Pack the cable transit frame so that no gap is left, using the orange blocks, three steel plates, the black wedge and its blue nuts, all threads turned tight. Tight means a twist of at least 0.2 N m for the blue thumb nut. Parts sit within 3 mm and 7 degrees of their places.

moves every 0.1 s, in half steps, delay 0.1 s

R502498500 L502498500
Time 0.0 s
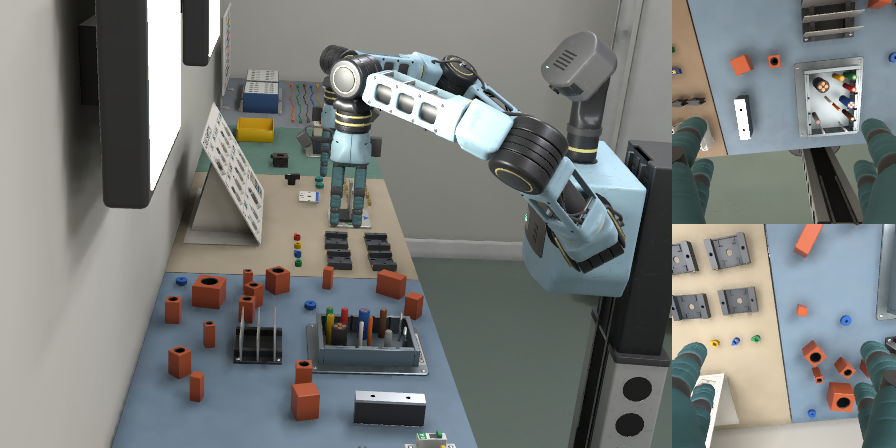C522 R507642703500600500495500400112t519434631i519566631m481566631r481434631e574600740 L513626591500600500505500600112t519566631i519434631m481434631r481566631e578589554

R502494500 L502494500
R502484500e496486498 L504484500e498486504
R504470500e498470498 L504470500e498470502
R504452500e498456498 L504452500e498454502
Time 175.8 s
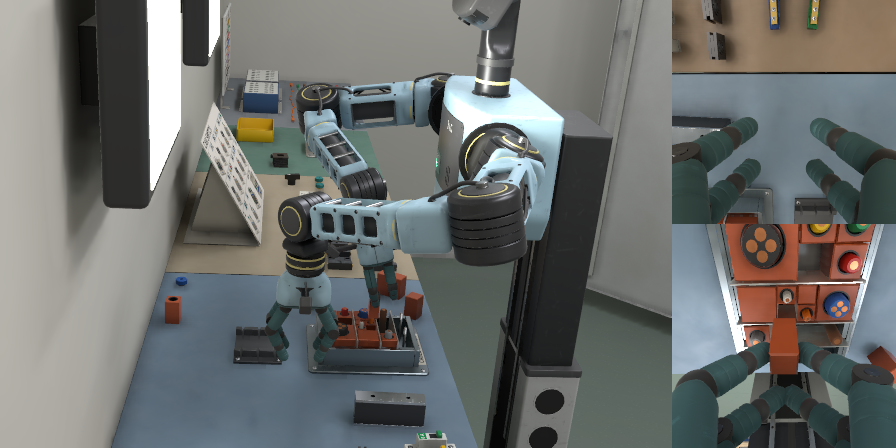C522 R534681620525597502494500600013t519486630i519515631m481506628r481495627e498610691 L497671547500600500400500495038t519527631i519473632m481473631r481526631e555597501

hold
hold
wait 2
R500502502
R500504504498498500500
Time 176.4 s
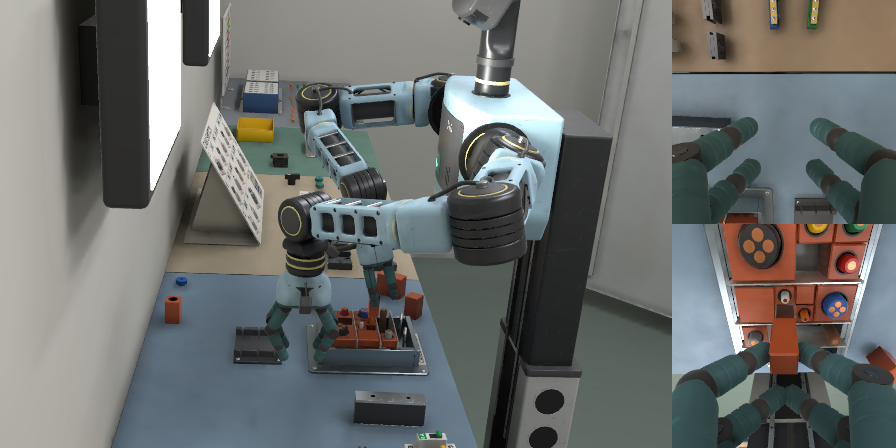C522 R534681621525597502494500600013t519486630i519515631m481506628r481495627e498610691 L497671547500600499400500495038t519527631i519473632m481473631r481526631e555597501

R500508506496498498500
R500508506
R500510506
R502510504498500500500
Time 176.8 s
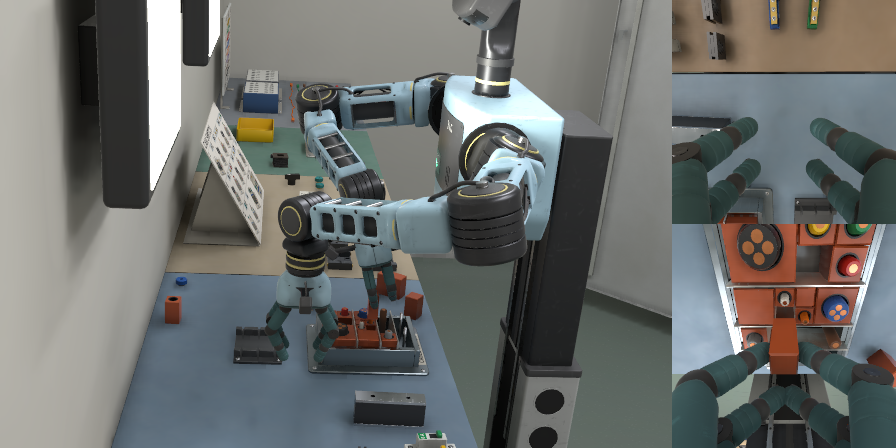C522 R534683621526596501493501600013t519486630i519515631m481506628r481495627e499611692 L497671547500600500400500495038t519527631i519473632m481473631r481526631e555597501

R502512502
R502512502
R502512502
R502512502
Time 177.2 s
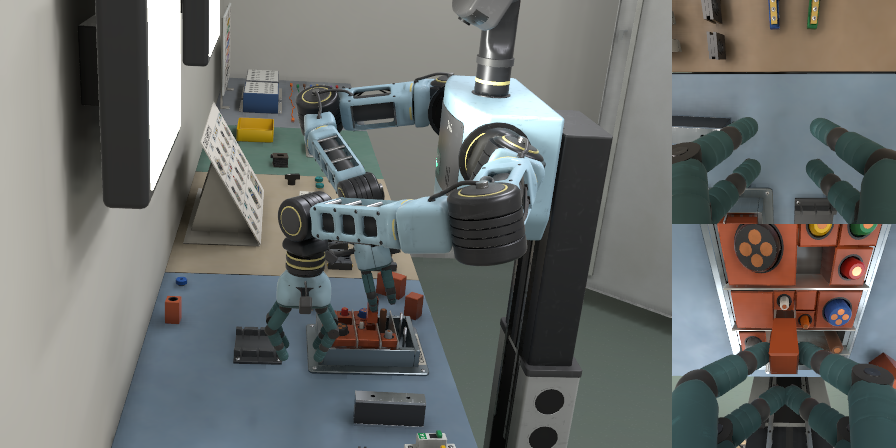C522 R534685621527596500493502600013t519486630i519515631m481506628r481495627e499612693 L497671547500600500400500495038t519527631i519473632m481473631r481526631e555597501

R502512502
R502512502
R502512502
R502512502
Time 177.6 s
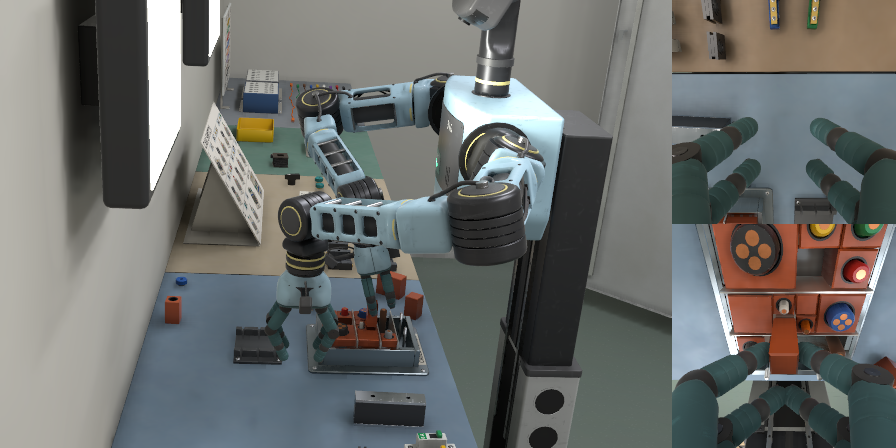C522 R534687621526596500493502600013t519486630i519515631m481506628r481495627e499613692 L497671547500600499400500495038t519527631i519473632m481473631r481526631e555597501

R502512502
R502512502
R502512502
R502512502
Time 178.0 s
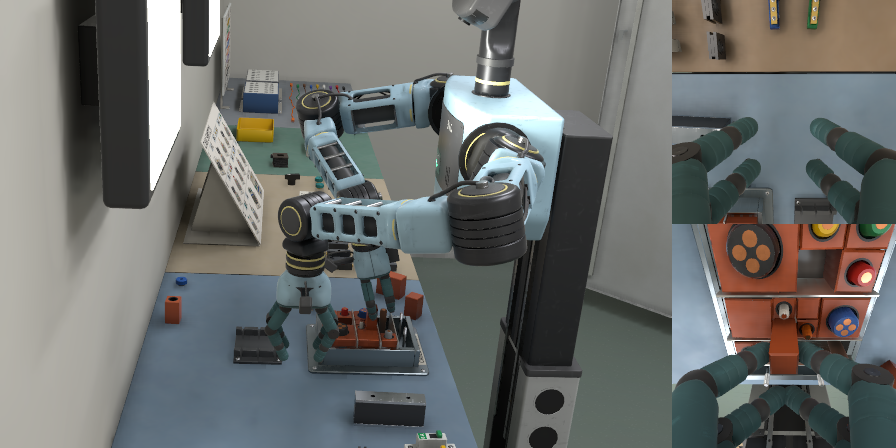C522 R534689621527596500494502600013t519486630i519515631m481506628r481495627e499614692 L497671547500600499400500495038t519527631i519473632m481473631r481526631e555597501

R502512502
R502512502
R502512502
R502512502
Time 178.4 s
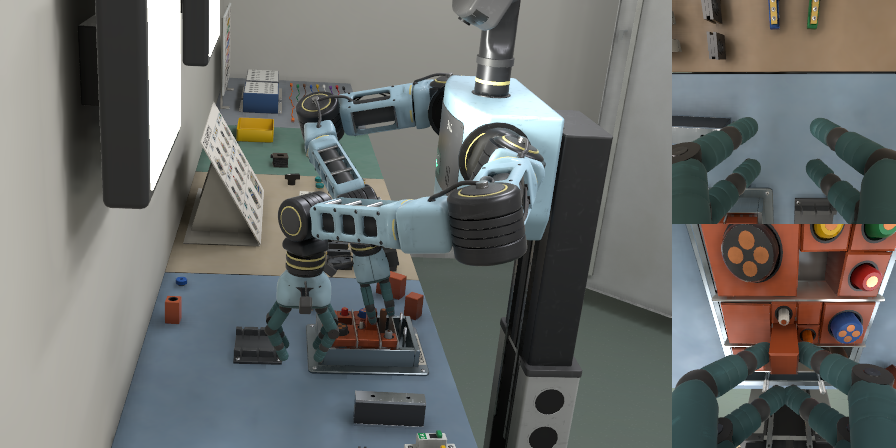C522 R534691621526596500494502600013t519486630i519515631m481506628r481495627e499615692 L497671547500600499400500495038t519527631i519473632m481473631r481526631e555597501

R502510502
hold
R502498504
hold
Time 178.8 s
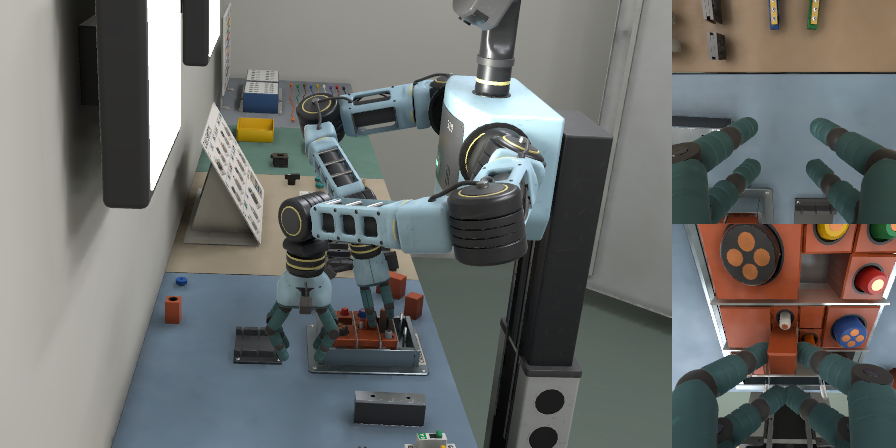C522 R534692621526597500493502600013t519485631i519514631m481506628r481495627e500616691 L497671547500600500400500495038t519527631i519473632m481473631r481526631e555597501

hold
hold
hold
hold
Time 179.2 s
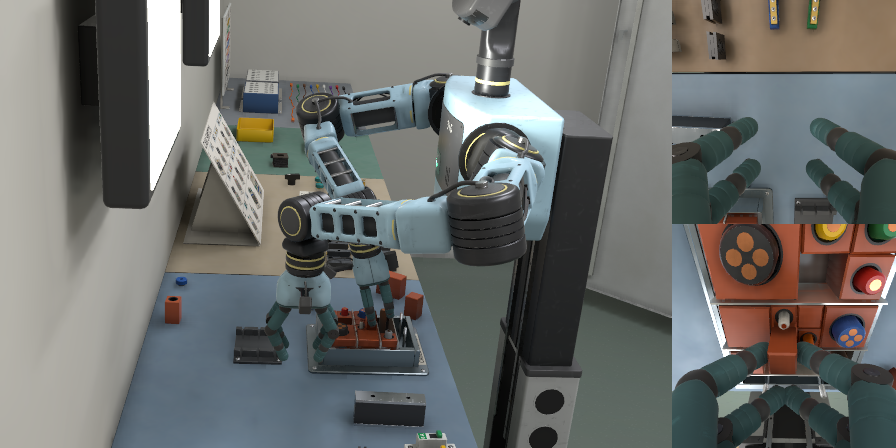C522 R533692621526596500493502600013t519485631i519514631m481506628r481495627e500616692 L497671547500600499400500495038t519527631i519473632m481473631r481526631e555597501

R504500500t500510496i500485494m500492496r500508496
R504500498t500502499i500497499m500499499r500501499
Rt500498500i500502500m500502500r500498500
Rt500496500i500504500m500504500r500496500
Rt500494500i500506500m500508501r500491501
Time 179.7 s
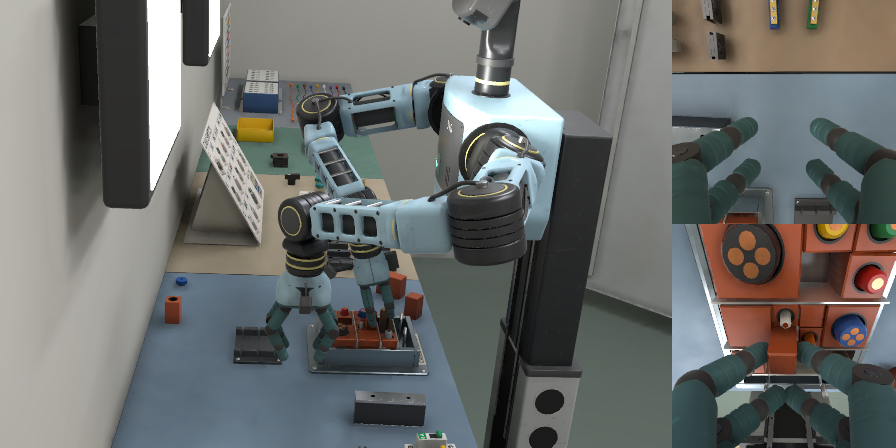C522 R534692621526596500493502600017t519483631i519516631m481508628r481493628e500616691 L497671547500600499400500495038t519527631i519473632m481473631r481526631e555597501

Rt500494500i500507500m500510502r500489502
R502500502t500497500i500508501m500510503r500489503
Ri500509501m500508502r500492502
Rt500501500i500509501
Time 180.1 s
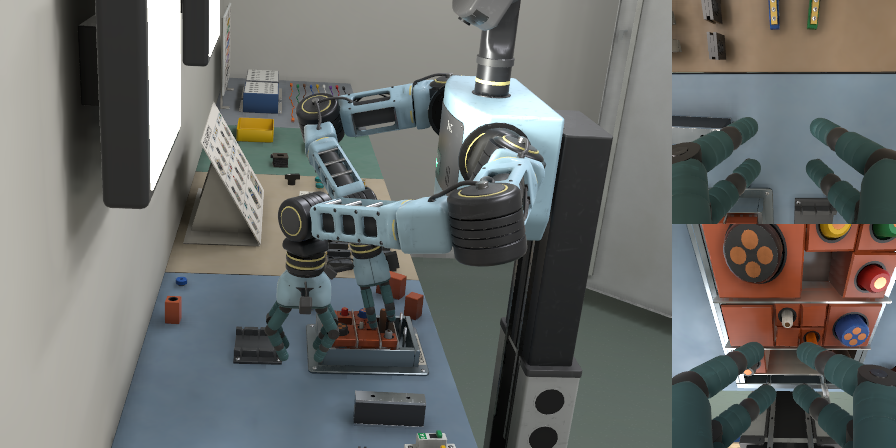C522 R534692621526596500493502600024t519477631i519518630m481516629r481484629e500616691 L497671547500600500400500495038t519527631i519473632m481473631r481526631e555597501

R502496504i500510502r500497501
R498480506i500510502r500498501
R492464507500504500500t500494500i500517502m500507501r500492501
R469460510500524498500t500493500i500513500m500508500r500491500
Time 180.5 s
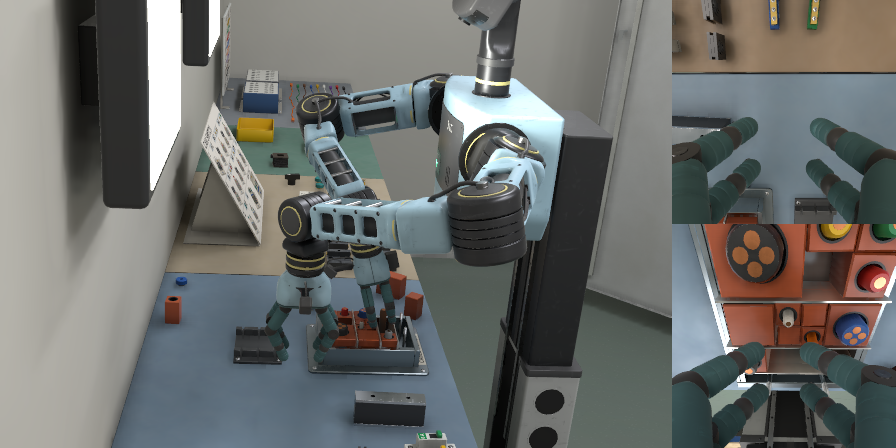C522 R534691621526596500493502600028t519478631i519522631m481521631r481479631e499615691 L497671547500600500400500495038t519527631i519473632m481473631r481526631e555597501

R445468515500550496500i500504500
R425482519500570496500t500497500i500498500r500496500
R412492523500580496500i500496500m500502500
R406498524498582496500
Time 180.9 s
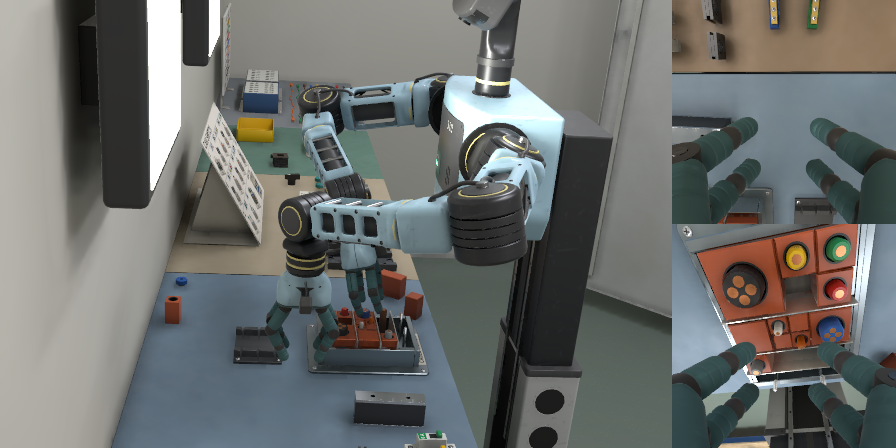C522 R526685622527596494516502599045t519471631i519532631m481528631r481471631e500612699 L497671547500600500400500495038t519527631i519473632m481473631r481526631e555597501

R406500524498584496500
R406500524498584496500
R406498524498584498500
R406500524496584498500
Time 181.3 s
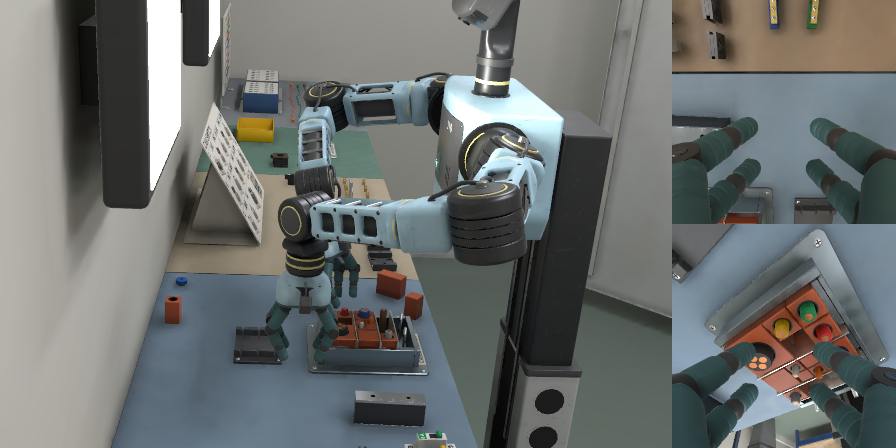C522 R510685626524595481560501580043t519471631i519530631m481529631r481471631e503612710 L497671548500600500400500495038t519527631i519473632m481473631r481526631e555597501

R406500524496584498500e518494539
R406500524496584498500
R406498524496584500500
R406498522496584500500
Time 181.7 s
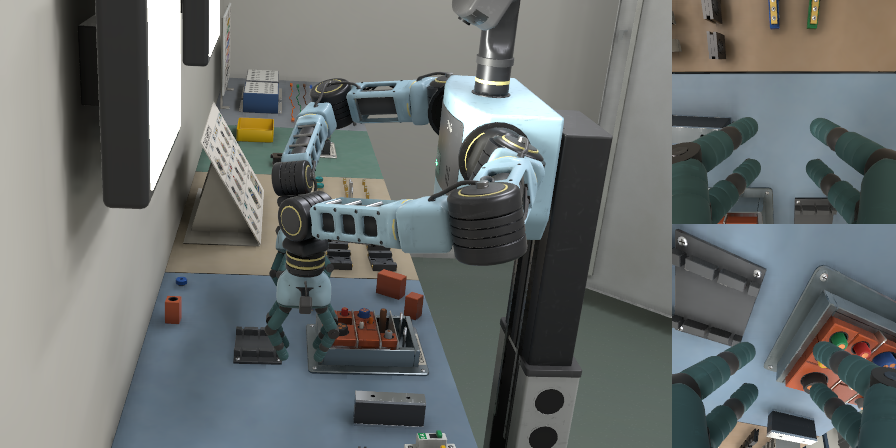C522 R493685629513594469591501541043t519471631i519530631m481529631r481471631e506612717 L497671548500600500400500495038t519527631i519473632m481473631r481526631e555597501

R408498522494582502500
R408500522494582502500
R408500522494584502500
R408500522496584502500
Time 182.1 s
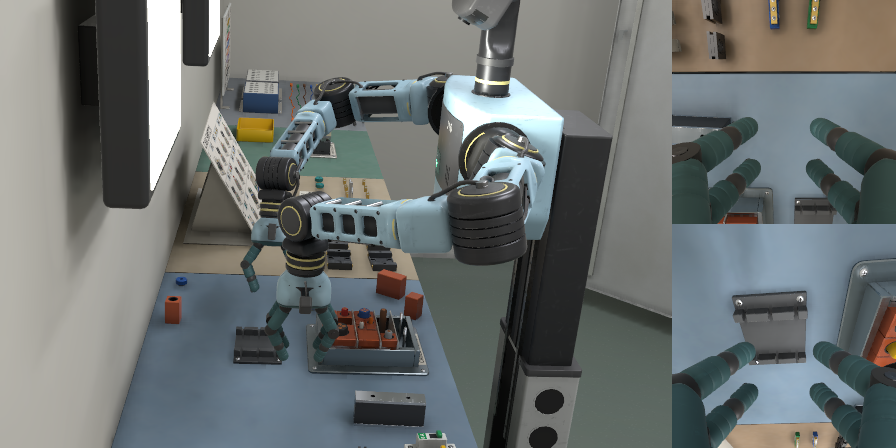C522 R477685633497593464600501494042t519471631i519530631m481529631r481471631e508612720 L497671548500600499400500495038t519527631i519473632m481473631r481526631e555597501

R409498520496584502500e491498485
R409498520496584504500
R407498518496584504500
R407498520496584506500
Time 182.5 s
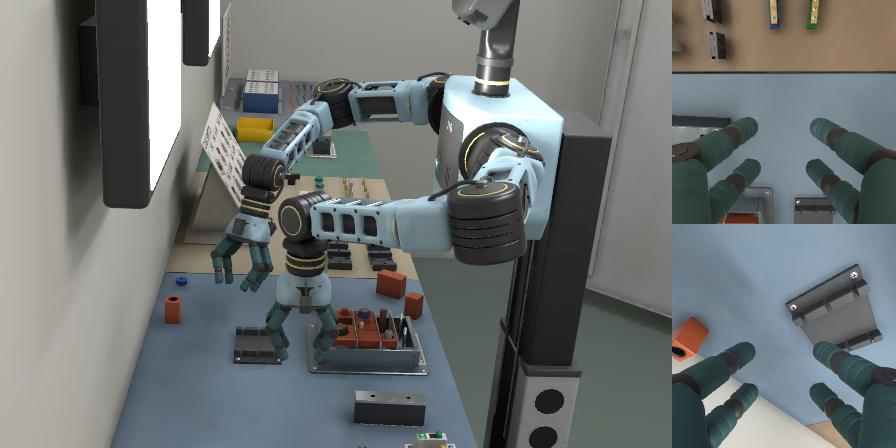C522 R460685636480592468585500448042t519471631i519530631m481529631r481471631e507612718 L497671548500600499400500495038t519527631i519473632m481473631r481526631e555597501

R409498518498584506500
R409498518498584506500
R409498518498584506500
R411502516498584506500e476508428
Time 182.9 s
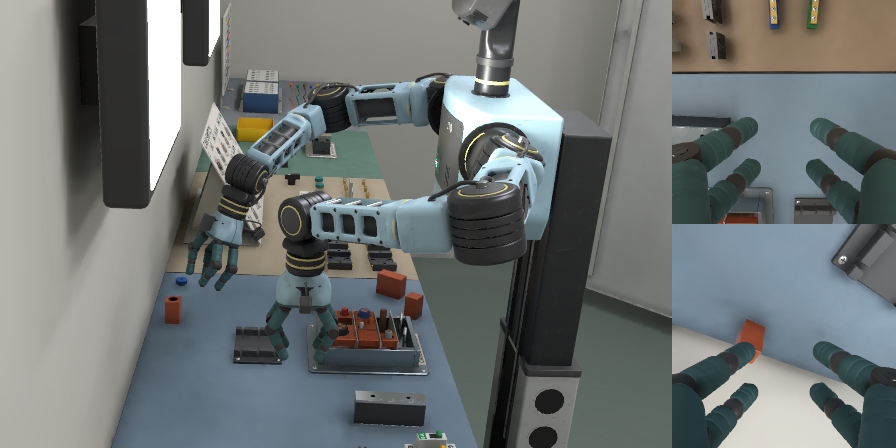C522 R442685640463591482545500411042t519471631i519530631m481529631r481471631e504614710 L497671548500600499400500495038t519527631i519473632m481473631r481526631e555597501

R417508515500580506500
R439520512500560506500
R463530508502534504500
R486526505
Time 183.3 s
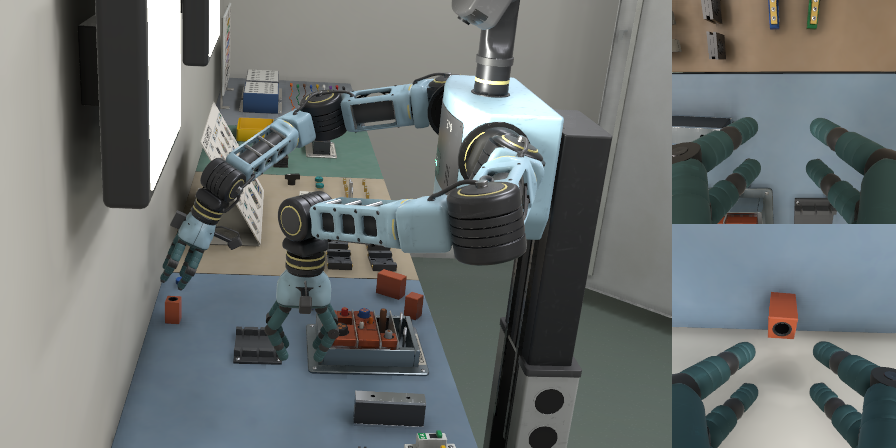C522 R429687643457590497507500400042t519471631i519530631m481529631r481471631e501616701 L497671547500600499400500495038t519527631i519473632m481473631r481526631e555597501

R496514504500504502500
hold
hold
hold
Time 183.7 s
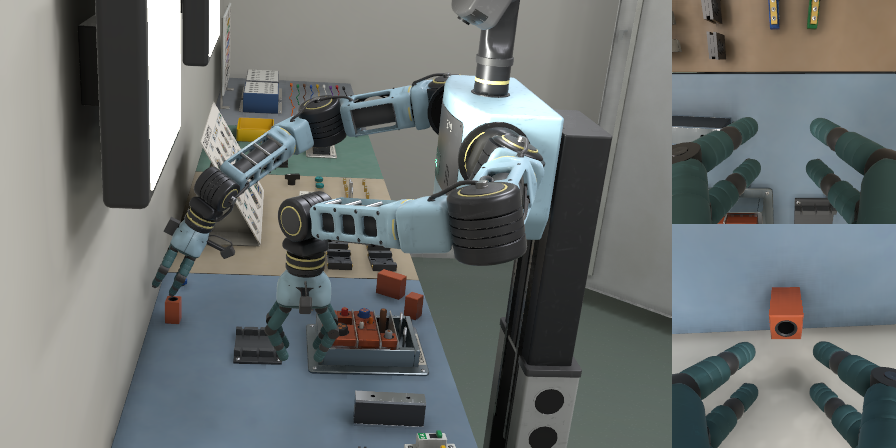C522 R427690643456590499501500400042t519471631i519530631m481529631r481471631e501618698 L497671548500600499400500495038t519527631i519473632m481473631r481526631e555597501

R504514500
R506530498
R506542498
R506542500500500500500
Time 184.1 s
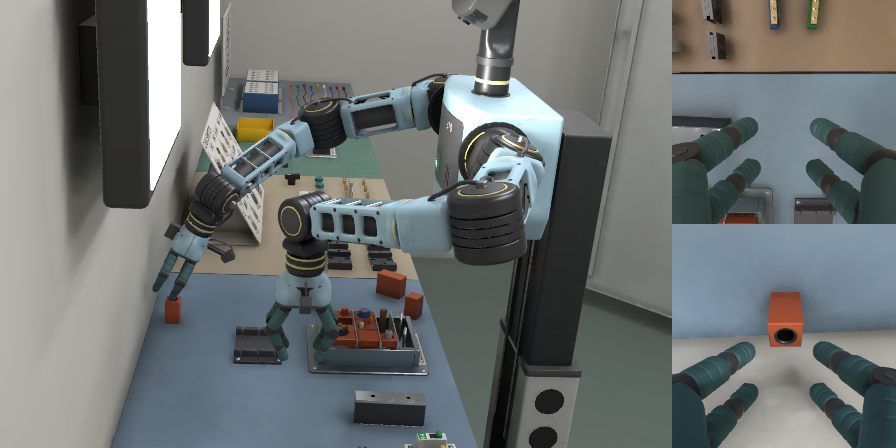C522 R427693643456590499501500400042t519471631i519530631m481529631r481471631e501619697 L497671547500600499400500495038t519527631i519473632m481473631r481526631e555597501

R506540502
R504532502t500506500i500494500m500495500r500506500
R504522500t500512500i500488500m500489500r500512500
Rt500512500i500488500m500488500r500512500
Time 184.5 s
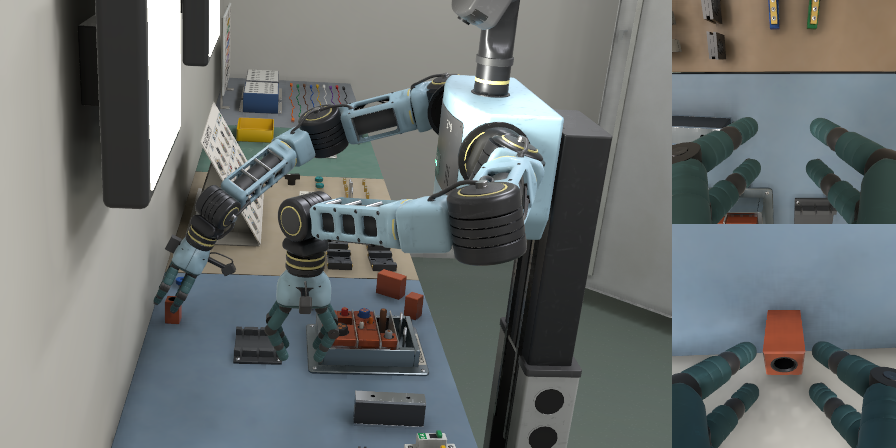C522 R428700643456590500501500400038t519474631i519527631m481527631r481473631e502622695 L497671547500600499400500495038t519527631i519473632m481473631r481526631e555597501

R502502502t500510500i500488500m500489500r500511500
Rt500503499i500494498m500496499r500505498
Rt500508496i500484494m500490496r500511495
Rt500514493i500476488m500483491r500518490
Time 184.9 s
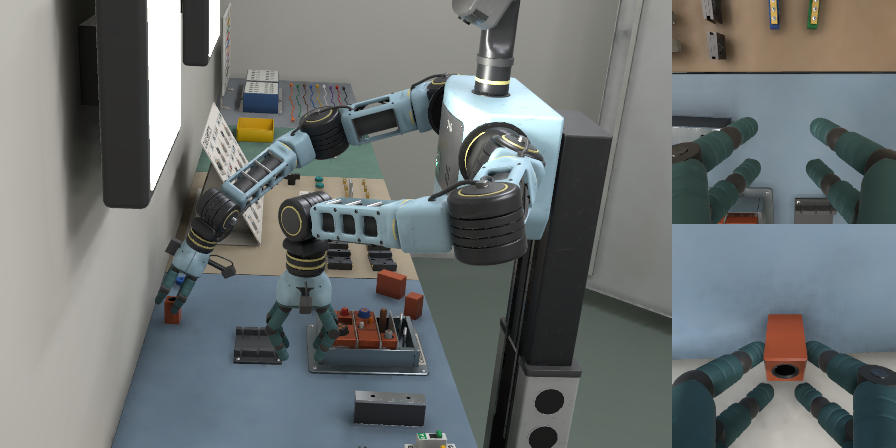C522 R428701643456590500501500400025t519480631i519521632m481515630r481486630e502623694 L497671547500600499400500495038t519527631i519473632m481473631r481526631e555597501

Rt500515493i500476489m500483492
R502494502t500518494i500474489m500486494r500513494
R504474502m500491496
R504450502t500517494r500509497
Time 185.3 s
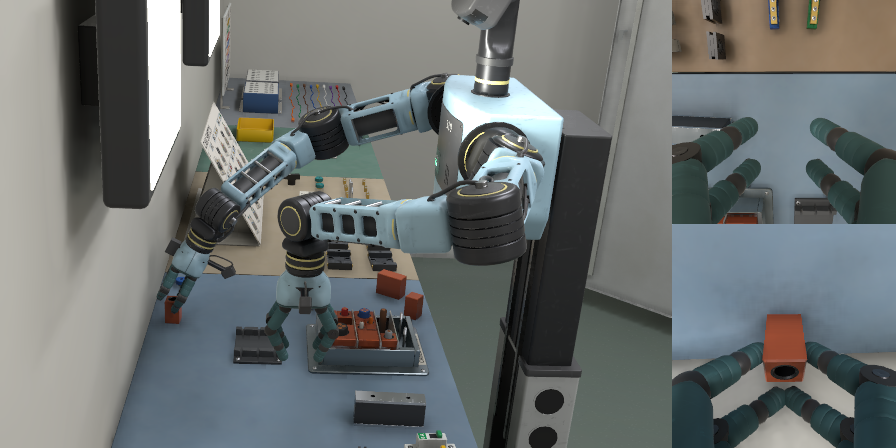C522 R427700643456590500501500400023t519481630i519520631m481506626r481495625e502623694 L497671547500600499400500495038t519527631i519473632m481473631r481526631e555597501

R510422503
R518408501500498500500
R532412500502486500500e497452544
R546426499500470500500
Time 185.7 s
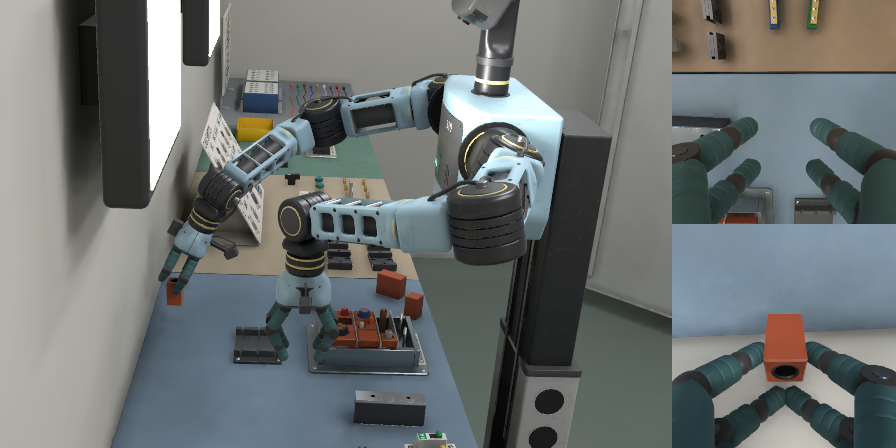C522 R429688643456590499502500400023t519481631i519521631m481506626r481495626e501618699 L497671547500600500400500495038t519527631i519473632m481473631r481526631e555597501

R562448500500448500500
R574466501500432498500
R586482499500420498500
R594490500500416498500
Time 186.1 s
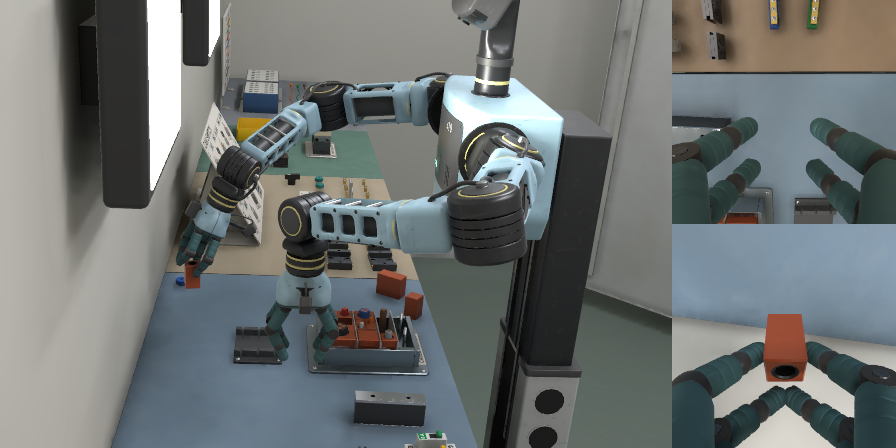C522 R439679642458590487531501405023t519481631i519521631m481506626r481495626e503612710 L497671547500600500400500495038t519527631i519473632m481473631r481526631e555597501

R600496498500414500500
R600498496500414500500e532490558
R603500494500414498500e529490548
R603500494500414498500e526490540
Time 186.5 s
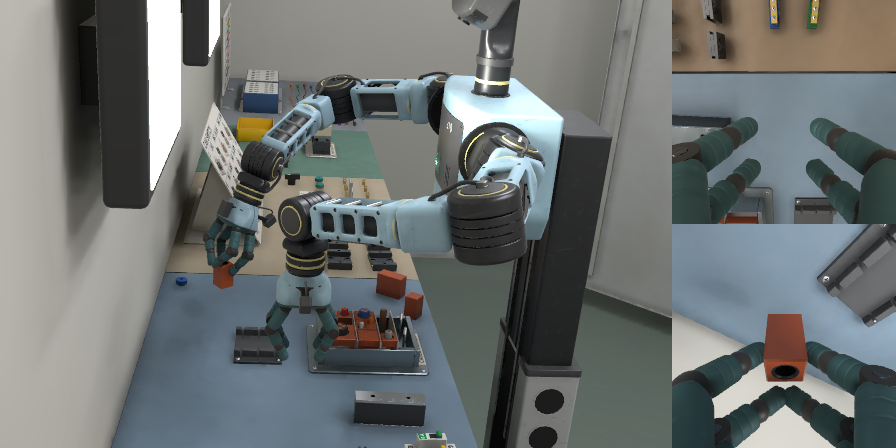C522 R455679641469590469572501431023t519481631i519521631m481506626r481495626e509610722 L497671548500600500400500495038t519527631i519473632m481473631r481526631e555597501

R603500494500414498500
R601500494498414498500
R601500494498414498500
R603500494500414498500
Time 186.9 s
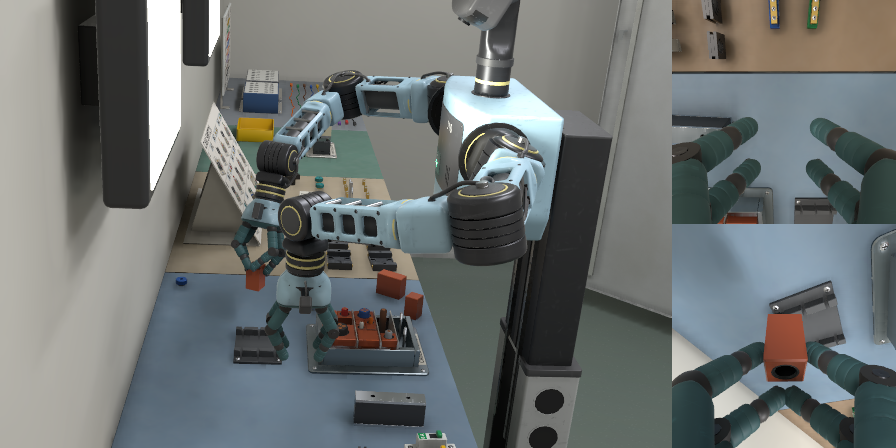C522 R472679639487590458596501473023t519481631i519521631m481506626r481495626e513609728 L497671548500600500400500495038t519527631i519473632m481473631r481526631e555597501

R603500494500414500500
R603500492500414500500
R601500492498414498500
R603500492500414498500e489504485
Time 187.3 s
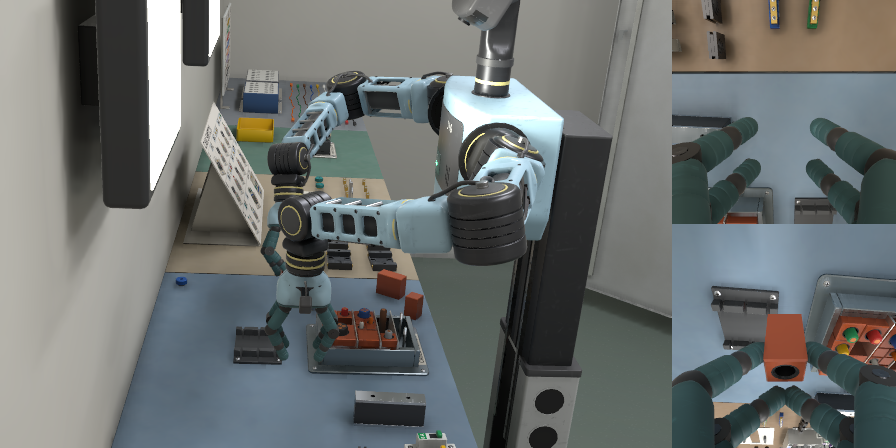C522 R490679638508590458598501521023t519481631i519521631m481506626r481495626e515610730 L497671548500600499400500495038t519527631i519473632m481473631r481526631e555597501

R601500492500414498500e483502479
R603500490500414498500e478500473
R603500490500414498500
R603498490500414498500
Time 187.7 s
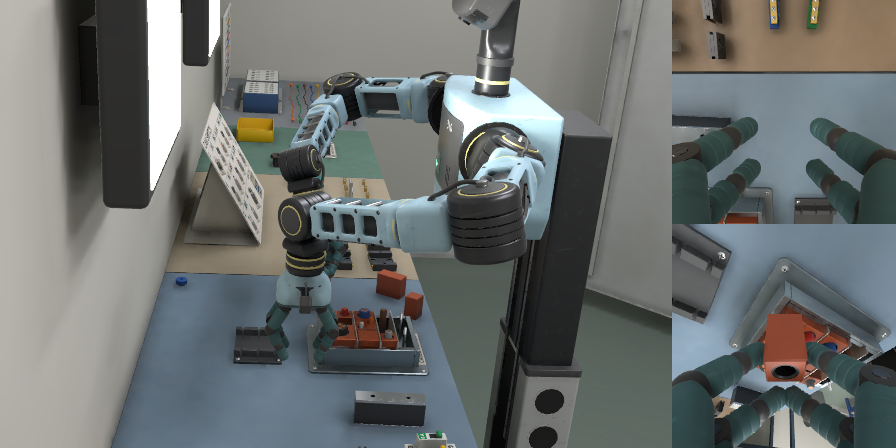C522 R507679637528590467576501565023t519481631i519521631m481506626r481495626e513610727 L497671548500600499400500495038t519527631i519473632m481473631r481526631e555597501

R601498492500416500500
R601498492500416500500
R601500492500416500500
R599500490500418498500
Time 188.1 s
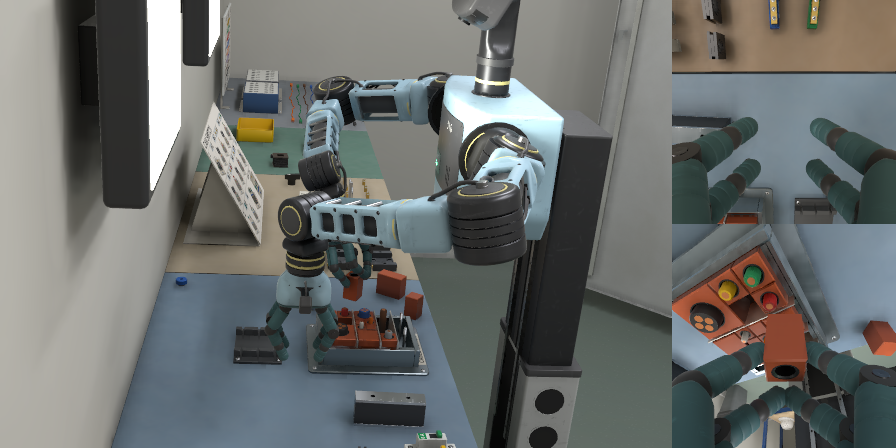C522 R524679636540590484535501594023t519481631i519521631m481506626r481495626e508611720 L497671548500600499400500495038t519527631i519473632m481473631r481526631e555597501

R585506491500432498500
R564510494500448498500
R538510498500470500500
hold
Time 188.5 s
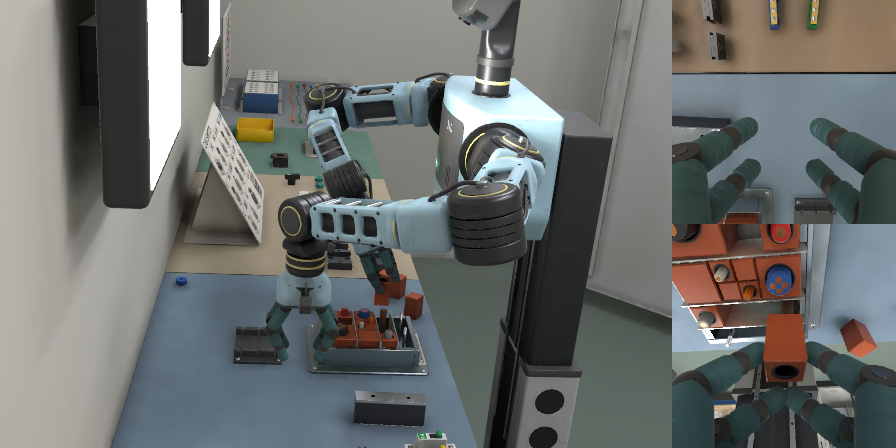C522 R537680634544590501497500600023t519481631i519521631m481506626r481495626e503614709 L497671547500600499400500495038t519527631i519473632m481473631r481526631e555597501

hold
hold
R502500502
hold
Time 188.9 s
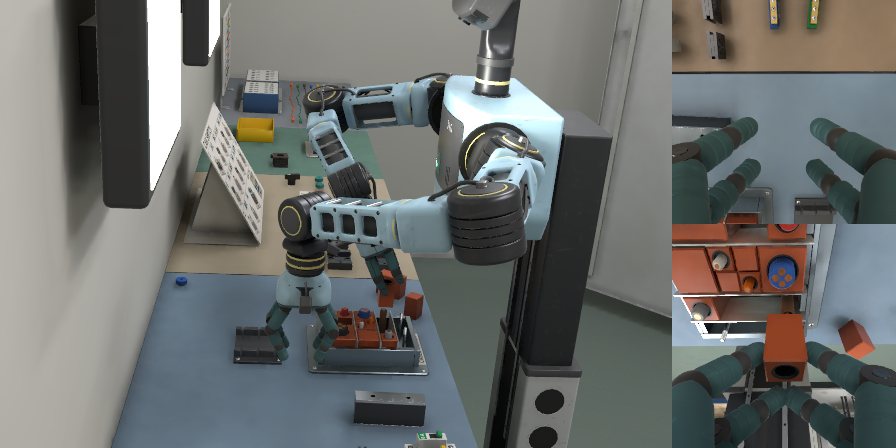C522 R538680634544590502494500600023t519481631i519521631m481506626r481495626e502614707 L497671548500600499400500495038t519527631i519473632m481473631r481526631e555597501

R502502502500500498500
R500504504500498498500
R500508506500498496500
R498508508500498496500
R500510506
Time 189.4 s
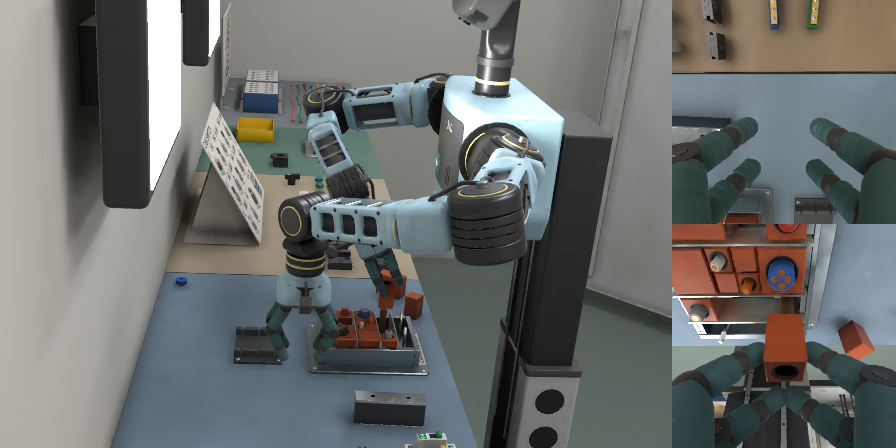C522 R538681635545589503493500600023t519481631i519521631m481506626r481495626e503615707 L497671547500600500400500495038t519527631i519473632m481473631r481526631e555597501

R500512504
R502512502500498500500
R502514502
R502514502
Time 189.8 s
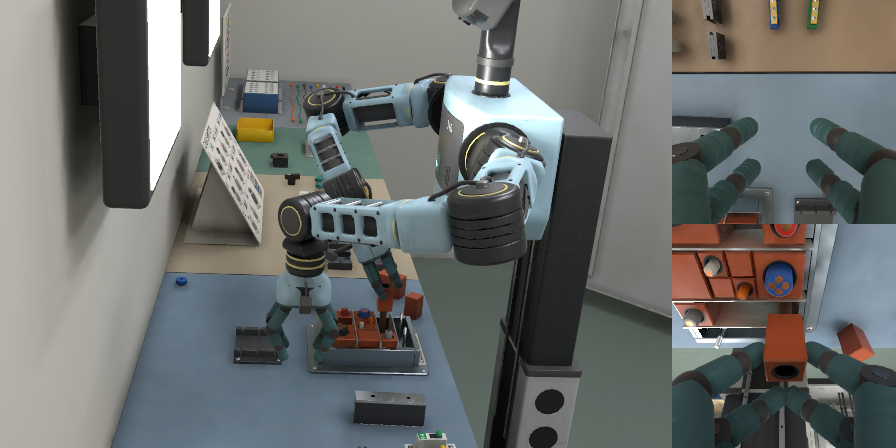C522 R538683635546589504492500600023t519481631i519521631m481506626r481495626e503616707 L497671547500600499400500495038t519527631i519473632m481473631r481526631e555597501

R502514502
R502512502
R502512502
R502512502e498498496
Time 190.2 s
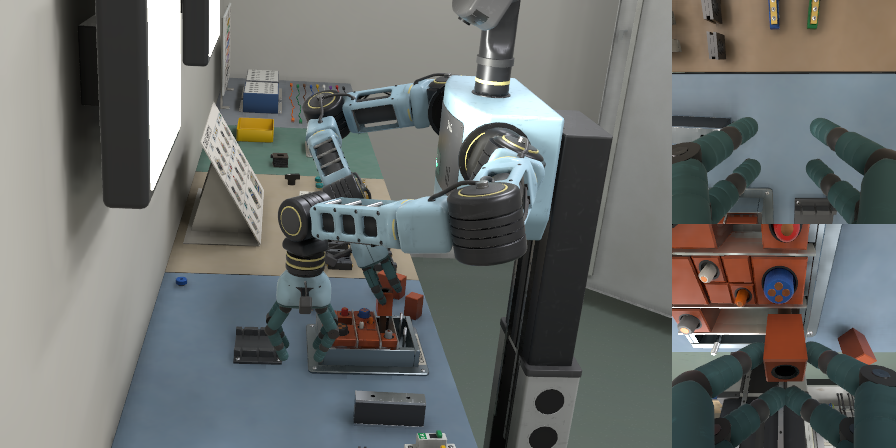C522 R538686635546589504492500600023t519481631i519521631m481506626r481495626e503617706 L497671547500600499400500495038t519527631i519473632m481473631r481526631e555597501

R502512502
R502512502
R502514502
R502514502
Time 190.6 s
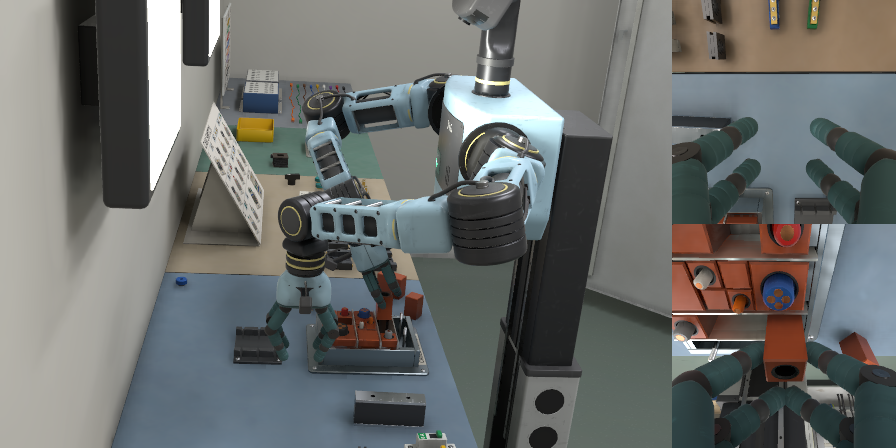C522 R538688635546589504492500600023t519481631i519521631m481506626r481495626e503617706 L497671547500600499400500495038t519527631i519473632m481473631r481526631e555597501

R502514502
R502512502
R502512502
R502512502
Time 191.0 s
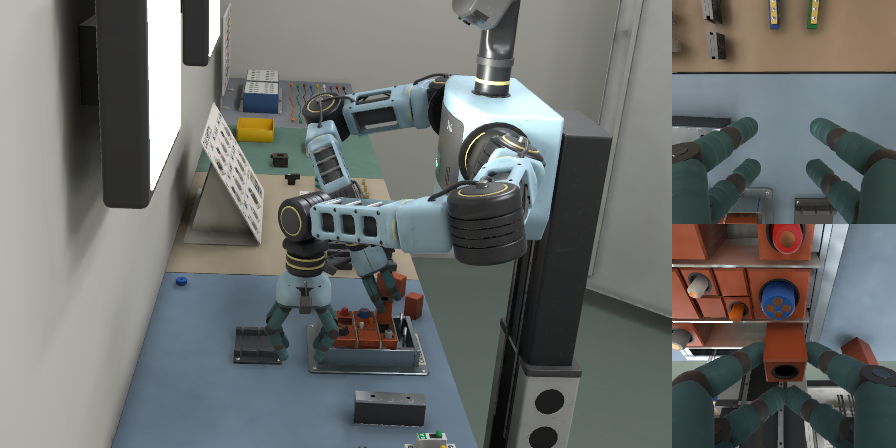C522 R538690635546589504492500600023t519481631i519521631m481506626r481495626e503618705 L497671547500600499400500495038t519527631i519473632m481473631r481526631e555597501

R502514502
R502514502
R502514502
R502512502
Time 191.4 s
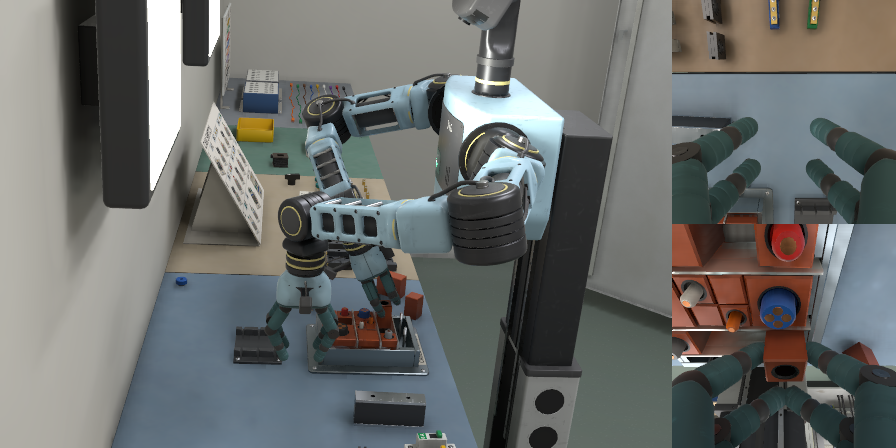C522 R538693635546589504492500600023t519481631i519521631m481506626r481495626e503619705 L497671547500600499400500495038t519527631i519473632m481473631r481526631e555597501

R502512502
R502512502
R502514502
R502510502
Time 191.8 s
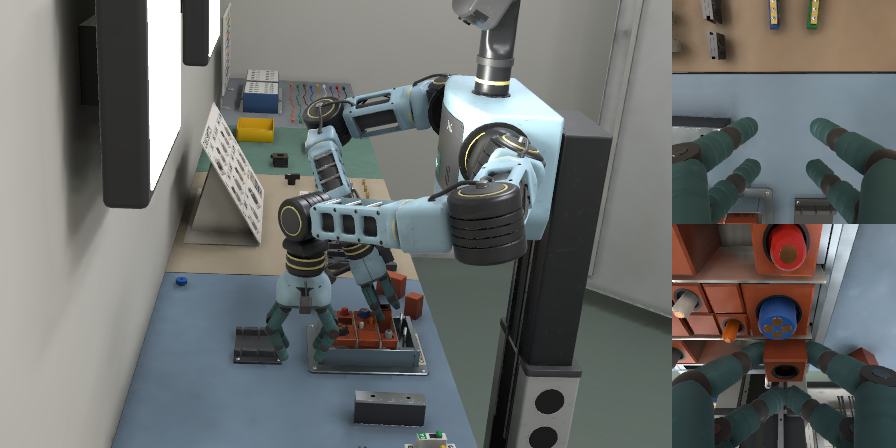C522 R538695635546589504492500600023t519481631i519521631m481506626r481495626e504621705 L497671547500600499400500495038t519527631i519473632m481473631r481526631e555597501

R502506502
hold
hold
hold
R502500500t500508498i500486496m500495498r500505498
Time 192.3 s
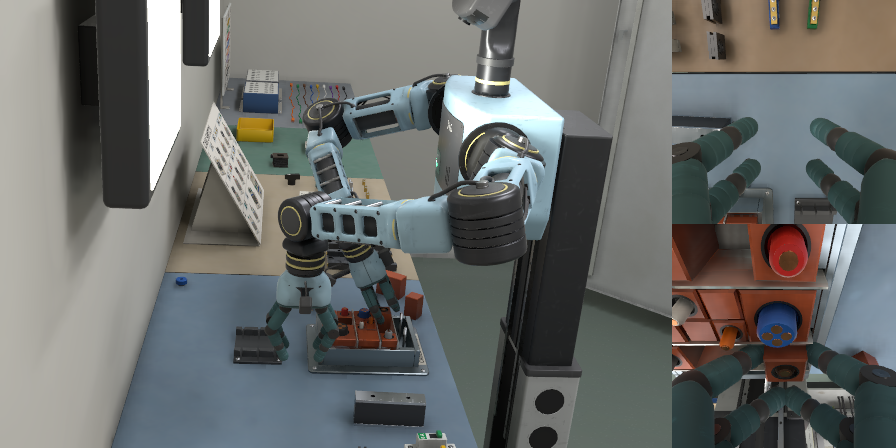C522 R538696635546589504492500600023t519481631i519521631m481506626r481495626e504621704 L497671547500600499400500495038t519527631i519473632m481473631r481526631e555597501

Rt501500500i500500501m500500501r500501500
Rt500498500i500502500m500502500r500498500
Rt500496500i500504500m500504500r500496500
Rt499492500i500507499m500511501r500487502
Rt500492500i500507499m500514503r500484503
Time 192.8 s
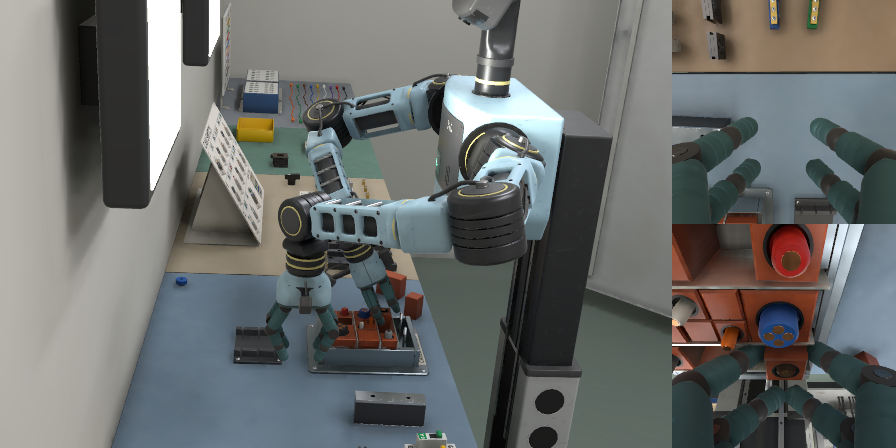C522 R538696635546589504492500600029t519479631i519524632m481509627r481493627e504621704 L497671547500600499400500495038t519527631i519473632m481473631r481526631e555597501

Rt500496500i500502499m500514503r500485503
Rr500485504
Rt500501500i500498500m500506501r500483504
R504496500m500504501r500491502
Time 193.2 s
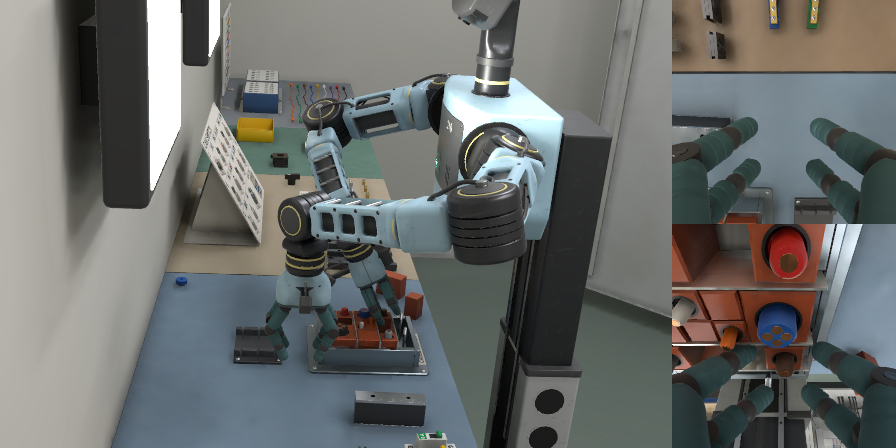C522 R538696635546589504492500600040t519472631i519528631m481523630r481480629e504621704 L497671548500600499400500495038t519527631i519473632m481473631r481526631e555597501

R502478500r500497501
R500456504500502500500m500500501r500501500
R487440509500510500500t500504499i500494499m500494499r500508499
R471436516500522500500t500501500i500499500m500499500r500501500
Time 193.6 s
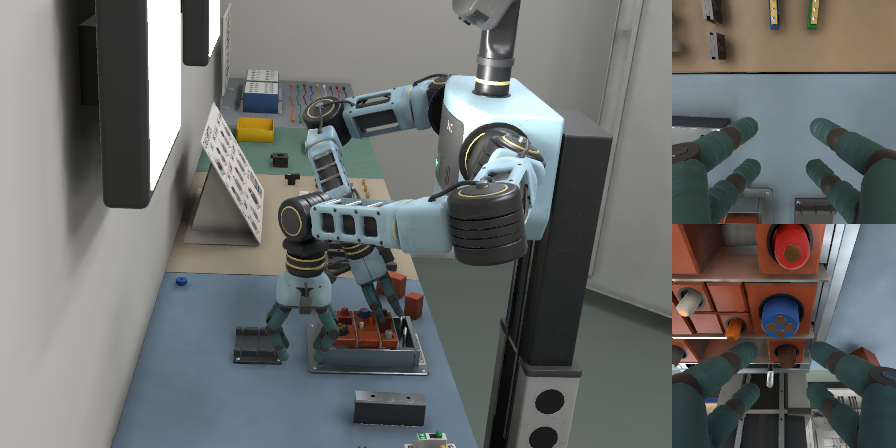C522 R538693635546589504492500600038t519473631i519527631m481526631r481472631e503620705 L497671547500600500400500495038t519527631i519473632m481473631r481526631e555597501

R444452529500544500500t500505499i500492498m500493498r500508498
R423472541500564500500t500499500i500501500m500503500r500499500
R407488550500580500500
R398496554500584500500t500498501m500504501r500497501
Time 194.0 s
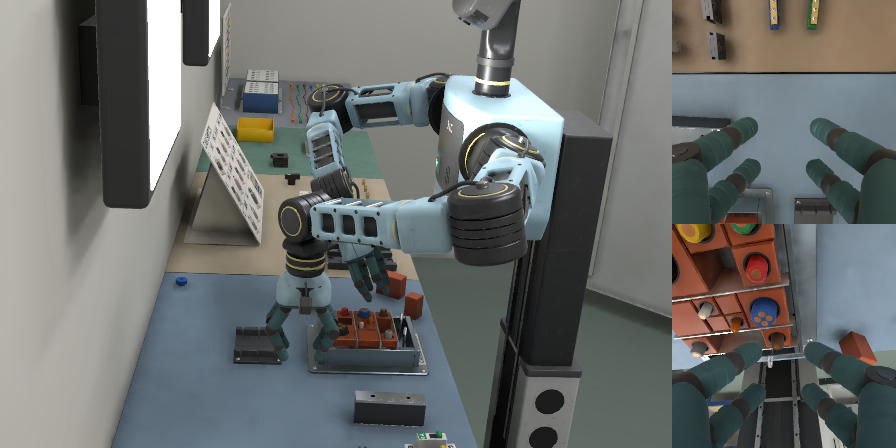C522 R530685638545589494513500599030t519476630i519522630m481521630r481478630e506615715 L497671547500600500400500495038t519527631i519473632m481473631r481526631e555597501

R396500554500586500500
R397500552502586500500
R397502552502586502500
R397500552502586502500e543482547
